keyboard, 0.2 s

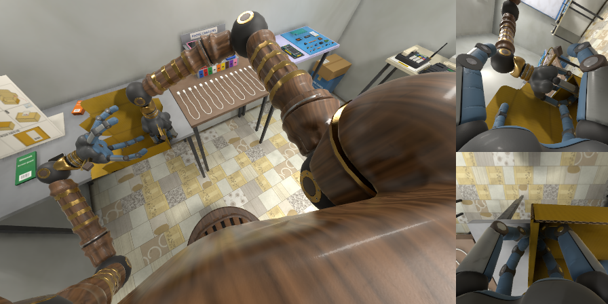R -321 660 453, -2 100 3, -97 -2 26, 12, tips 0 -17 173, 14 3 172, 2 14 173, -14 -5 172. L -391 483 363, 81 -10 58, 58 36 -73, 184, tips 0 102 179, 103 0 179, 0 -102 179, -112 5 176. Base. Head -26 61. Camera 1497, 0 87 48, 100 0 0

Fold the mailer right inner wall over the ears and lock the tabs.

R> r1 z3 thumb 0 -4 1 index 3 1 1 middle 0 3 1 ring -3 0 1 L> a14 f1 s11 k2 q2 j4 x12 thumb 0 -1 0 index -6 0 0 middle 0 7 0 ring 7 -1 0
